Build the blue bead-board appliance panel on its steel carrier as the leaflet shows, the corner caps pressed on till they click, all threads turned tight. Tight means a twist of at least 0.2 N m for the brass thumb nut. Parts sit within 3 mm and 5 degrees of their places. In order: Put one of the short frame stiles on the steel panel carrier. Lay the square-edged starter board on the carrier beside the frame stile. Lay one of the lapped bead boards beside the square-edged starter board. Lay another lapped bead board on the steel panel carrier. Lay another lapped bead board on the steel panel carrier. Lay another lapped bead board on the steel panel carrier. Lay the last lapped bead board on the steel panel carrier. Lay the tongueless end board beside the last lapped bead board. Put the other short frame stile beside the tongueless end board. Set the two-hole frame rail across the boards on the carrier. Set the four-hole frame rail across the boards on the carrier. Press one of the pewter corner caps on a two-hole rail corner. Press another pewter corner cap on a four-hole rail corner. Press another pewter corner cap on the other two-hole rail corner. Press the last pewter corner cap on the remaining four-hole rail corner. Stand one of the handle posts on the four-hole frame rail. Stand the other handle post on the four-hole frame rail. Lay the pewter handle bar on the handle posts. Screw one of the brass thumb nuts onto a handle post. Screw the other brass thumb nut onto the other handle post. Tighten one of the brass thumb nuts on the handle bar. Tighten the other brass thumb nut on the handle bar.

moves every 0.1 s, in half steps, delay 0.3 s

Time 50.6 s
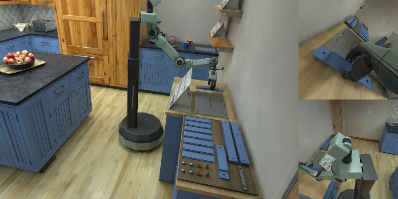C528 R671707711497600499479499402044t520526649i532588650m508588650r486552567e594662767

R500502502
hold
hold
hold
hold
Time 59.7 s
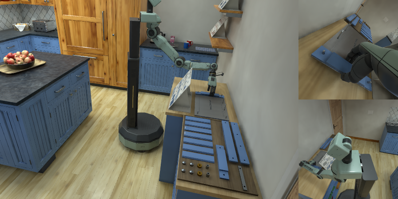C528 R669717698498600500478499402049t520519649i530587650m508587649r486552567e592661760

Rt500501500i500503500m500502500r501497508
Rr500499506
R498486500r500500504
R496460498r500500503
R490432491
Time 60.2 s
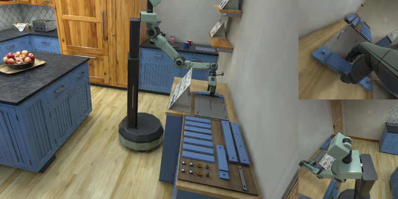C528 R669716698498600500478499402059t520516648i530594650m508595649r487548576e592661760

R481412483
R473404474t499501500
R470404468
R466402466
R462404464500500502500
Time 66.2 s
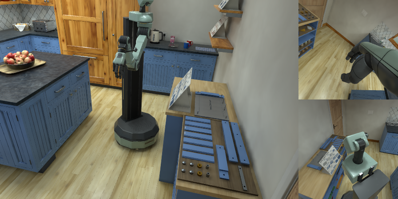C528 R447645614498600500472499404056t519518648i530594650m508594649r487548579e469654697

B493500434
B493500436
B493500439
B493500441
R502500500 B494500443
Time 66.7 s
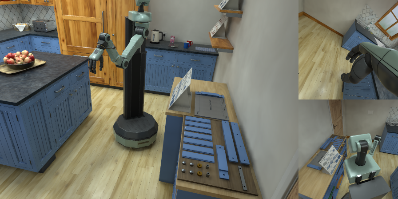C528 R405645631498600501451499413056t519518648i530594650m508594649r487548579e448654705

B494500445
B494500449
B494500452
B495500455
B495500458
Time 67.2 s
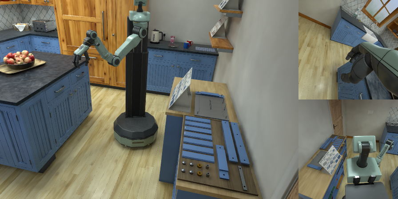C528 R369646656498600501433499426056t519518648i530594650m508594649r487548579e427654719

B496500462
B496500465
R502500498 B496500469
B497500473
B498500477
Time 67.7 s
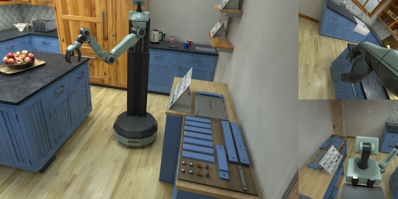C528 R347646678498600501421499438056t519518648i530594650m508594649r487548579e414654732

B498500481
R502500498 B498500486
B498500490
B499500494
R502498500
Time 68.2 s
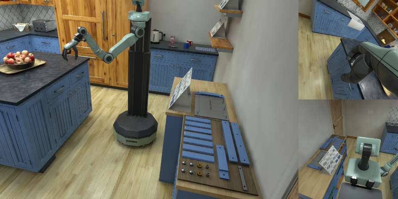C528 R336646692498600501416499446056t519518648i530594650m508594649r487548579e408654741

B503500500
B507500500
B512500500
B517500500
B522500500
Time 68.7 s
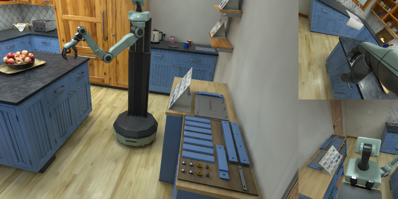C528 R335645695498600501415499447056t519518648i530594650m508594649r487548579e406654742

B526500500
B530500500
B534500500
B539500500
B543500500
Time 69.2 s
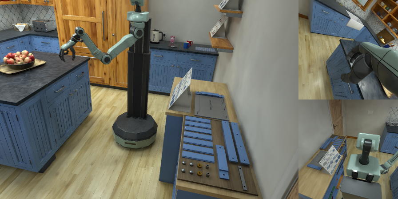C528 R333645683498600501415499447056t519518648i530594650m508594649r487548579e405654732

B546500499
B549500499
B552500499
B555500499
B558500499
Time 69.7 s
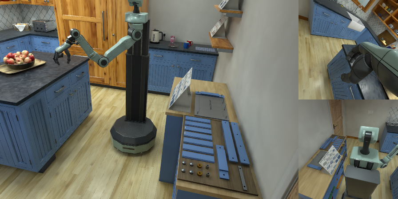C528 R329645658498600502415499447056t519518648i530594650m508594649r487548579e401654705

B560500499
B562500498
B563500498
R500500500 B564500499
B565500499
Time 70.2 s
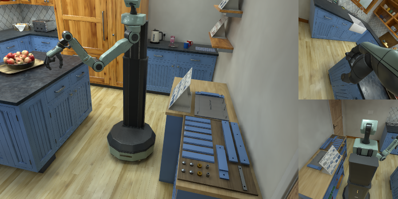C528 R324645630498600502415499448056t519518648i530594650m508594649r487548579e397654680

B566500498
B566500498
B565500499
B564500499
B564500498
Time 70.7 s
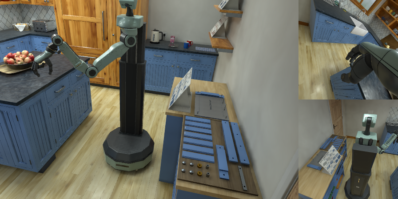C528 R318645591498600502414499448056t519518648i530594650m508594649r487548579e390654637

B563500498
B561500499
B559500499
B557500499
B554500499
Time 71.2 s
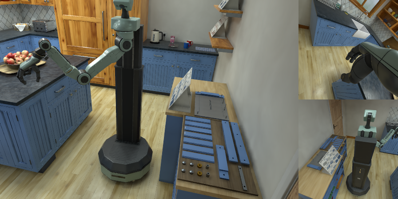C528 R312645560498600502414499449056t519518648i530594650m508594649r487548579e385654610

B551500499
B548500499
B545500499
B541500499
B537500499
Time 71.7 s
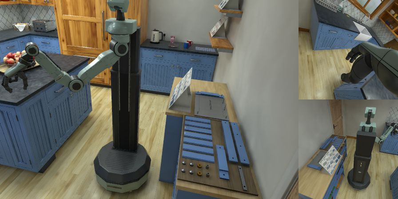C528 R307646531498600502414499449056t519518648i530594650m508594649r487548579e380654579

B533500499
B529500499
B525500499
B520500500
B515500500
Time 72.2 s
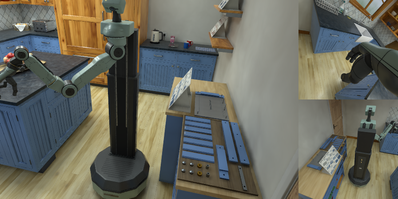C528 R303646511498600502414499449056t519518648i530594650m508594649r487548579e376654558

B510500500
B506500500
hold
hold
hold
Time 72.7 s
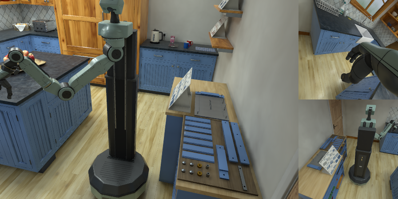C528 R302646502498600502414499449056t519518648i530594650m508594649r487548579e375654548

hold
B501500504
B503500509
B505500514
B506500518
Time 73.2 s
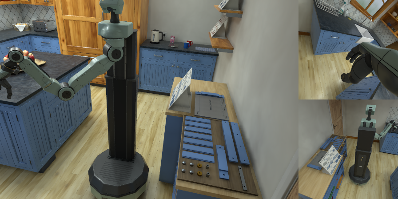C528 R302645501498600502414499449056t519518648i530594650m508594649r487548579e375654547

B508500522
R502500498 B509500527
R502500498 B511500531
B512500536
B513500540
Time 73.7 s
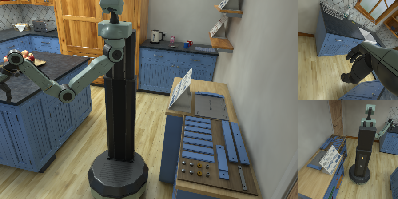C528 R309645489498600501417499444056t519518648i530594650m508594649r487548579e378654540

R502500498 B515501543
B516501547
B517501550
B518501553
B520501555
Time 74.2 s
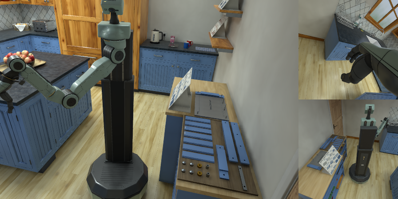C528 R328645461498600501427499432056t519518648i530594650m508594649r487548579e388654523

B520501558
B521501561
B522501564
R504498501 B522501565
B523502567
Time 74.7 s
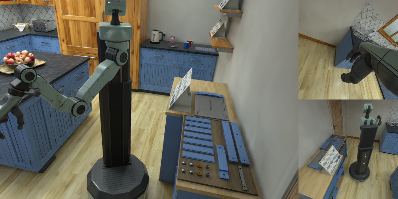C528 R361646428498600501443499418056t519518648i530594650m508594649r487548579e406654502

B524502569
B524502568
B523502567
B524502568
B524502569
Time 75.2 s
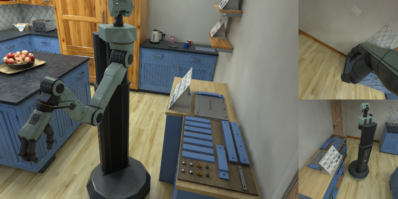C528 R411645398498600500466499406056t519518648i530594650m508594649r487548579e434654481

B524502569
B523502568
B523502567
B523502565
B522502564
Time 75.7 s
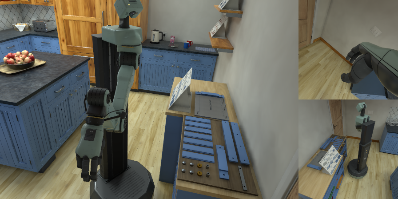C528 R474646381498600500495500400056t519518648i530594650m508594649r487548579e475654466

R500500500 B521502562
B521502561
B520502557
B519502555
B518501552
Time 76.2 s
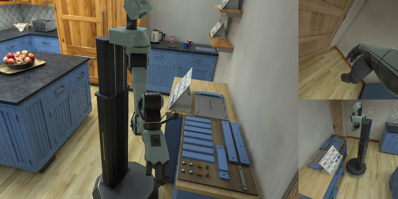C528 R524646380498600499518500402056t519518648i530594650m508594649r487548579e503654464

B517501549
B516501547
B515501544
B513501539
B512501535
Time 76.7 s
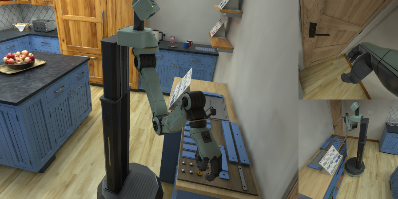C528 R568646390498600499538499407056t519518648i530594650m508594649r487548579e531654468

R496498499 B510501532
B509501528
B508501523
B506501518
R498500498 B504501514
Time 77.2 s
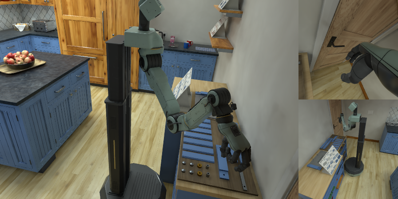C528 R599645402498600498551499414056t519518648i530594650m508594649r487548579e553654475

B503501510
B501501505
hold
hold
B500500500
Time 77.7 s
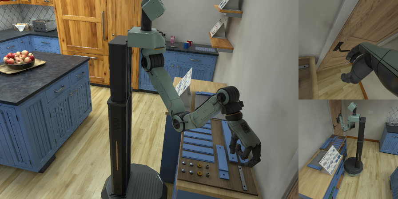C528 R607645407498600498555499416056t519518648i530594650m508594649r487548579e558654477

R500494500
R500482500e500482500
R500468500e500466502
R500456502e500456500
R500448502e504452497
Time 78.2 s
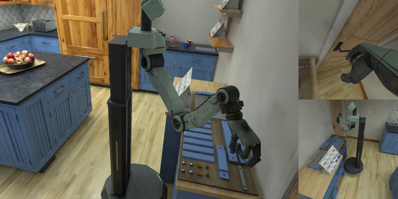C528 R607644407498600498555499416056t519518648i530594650m508594649r487548579e558654477

R500448500e503452495
R500458500e500458498
R500464500e498462502
R500460500e500458500
R500456500e500458500
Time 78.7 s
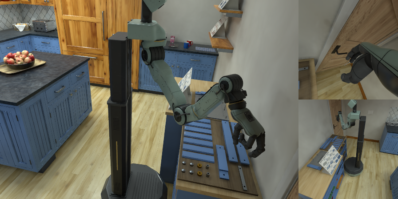C528 R607631407498600498555499416056t519518648i530594650m508594649r487548579e559640476

R500458502e500460500
R500466502e498464502
R500478500e497472505
R500490500
hold
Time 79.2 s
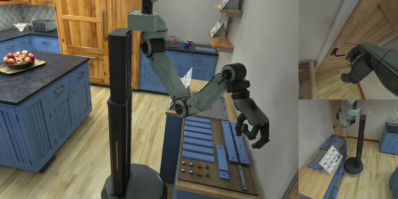C528 R607620407498600498555499416056t519518648i530594650m508594649r487548579e558630477

hold
hold
hold
hold
Rt500496501i499505501m500494498
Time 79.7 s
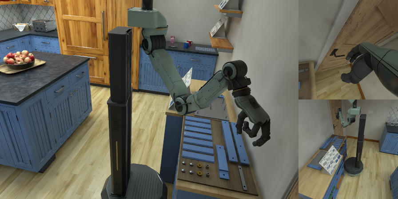C528 R607619407498600498555499416056t519518648i530594650m508594649r487548579e558627477

Rt500486502i496516502m499476485
Rt500476501i492524501m499462462
Rt501478500i492520499m500467452
Rt500482497i493515496m501483461
Rm501496481
Rm501498492
Rm500500494
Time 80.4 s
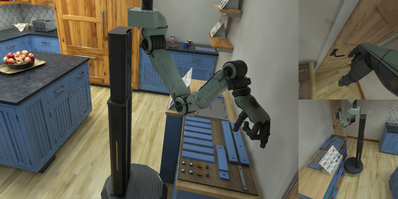C528 R607618407498600498555499416072t519496650i523617651m507556614r487548579e558627477

Ri500501500
hold
R499504506t501507501i500490502
R498518527t501511501i500486502
R498532549t500513501i500485501
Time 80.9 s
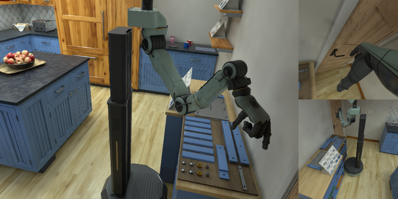C528 R607618407498600498555499416082t519487647i520625648m508552590r487548579e558627477

R497544569t500511500i500488500
R496552584t500511500i500489499
R496558588t500510500i500490494
R496558588t500510495i500490488
R497558590t501511487i502490484
